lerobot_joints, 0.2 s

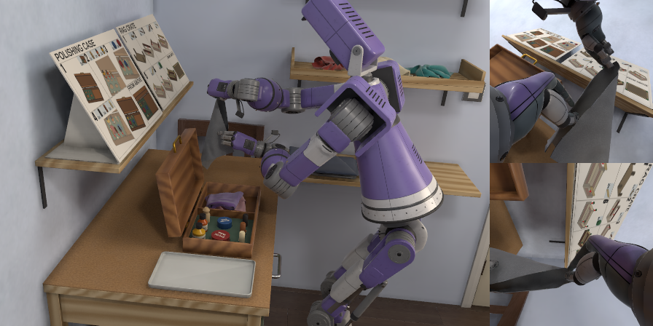R joints 92 13 -68 99 -11 -111 13, 598 -91 348, 37 -81 -46, 93 28 26, 0, tips 15 40 124, 16 54 125, 7 45 63, -10 43 56. L joints 59 -2 -76 76 -69 -91 154, 567 -75 206, 97 -22 -8, -23 -84 -50, 6, tips 15 -32 123, 16 -62 124, 6 -43 73, -10 -40 65. Torso joints 463. Base. Camera -147 1474 826, 34 -85 -39, -92 -39 5
{"right_j1.pos": 92.5, "right_j2.pos": 12.8, "right_j3.pos": -67.9, "right_j4.pos": 98.8, "right_j5.pos": -11.3, "right_j6.pos": -111.2, "right_j7.pos": 13.2, "right_grip.pos": 0, "right_thumb_x.pos": 15.2, "right_thumb_y.pos": 40.1, "right_thumb_z.pos": 124.0, "right_index_x.pos": 16.5, "right_index_y.pos": 53.6, "right_index_z.pos": 125.1, "right_middle_x.pos": 6.7, "right_middle_y.pos": 44.9, "right_middle_z.pos": 62.7, "right_ring_x.pos": -10.0, "right_ring_y.pos": 43.1, "right_ring_z.pos": 55.5, "left_j1.pos": 59.1, "left_j2.pos": -1.7, "left_j3.pos": -75.6, "left_j4.pos": 76.3, "left_j5.pos": -68.6, "left_j6.pos": -91.4, "left_j7.pos": 153.8, "left_grip.pos": 6, "left_thumb_x.pos": 15.5, "left_thumb_y.pos": -31.6, "left_thumb_z.pos": 123.1, "left_index_x.pos": 15.8, "left_index_y.pos": -62.3, "left_index_z.pos": 124.3, "left_middle_x.pos": 6.1, "left_middle_y.pos": -43.0, "left_middle_z.pos": 73.2, "left_ring_x.pos": -10.0, "left_ring_y.pos": -40.3, "left_ring_z.pos": 65.3, "t1.pos": 463.3, "forward.pos": 0.0, "left.pos": 0.0, "turn_left.pos": 0.0}

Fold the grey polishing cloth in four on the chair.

{"right_j1.pos": 92.5, "right_j2.pos": 12.8, "right_j3.pos": -67.9, "right_j4.pos": 98.8, "right_j5.pos": -11.3, "right_j6.pos": -111.3, "right_j7.pos": 13.2, "right_grip.pos": 0, "right_thumb_x.pos": 16.2, "right_thumb_y.pos": 47.5, "right_thumb_z.pos": 120.9, "right_index_x.pos": 18.4, "right_index_y.pos": 45.3, "right_index_z.pos": 122.0, "right_middle_x.pos": 6.6, "right_middle_y.pos": 44.1, "right_middle_z.pos": 63.3, "right_ring_x.pos": -10.0, "right_ring_y.pos": 42.5, "right_ring_z.pos": 55.9, "left_j1.pos": 58.3, "left_j2.pos": -1.5, "left_j3.pos": -76.1, "left_j4.pos": 75.8, "left_j5.pos": -68.3, "left_j6.pos": -91.3, "left_j7.pos": 155.5, "left_grip.pos": 3, "left_thumb_x.pos": 15.5, "left_thumb_y.pos": -36.6, "left_thumb_z.pos": 122.1, "left_index_x.pos": 15.8, "left_index_y.pos": -57.3, "left_index_z.pos": 123.3, "left_middle_x.pos": 6.1, "left_middle_y.pos": -44.0, "left_middle_z.pos": 73.2, "left_ring_x.pos": -10.0, "left_ring_y.pos": -40.3, "left_ring_z.pos": 64.3, "t1.pos": 463.4, "forward.pos": 0.0, "left.pos": -0.1, "turn_left.pos": 0.0}
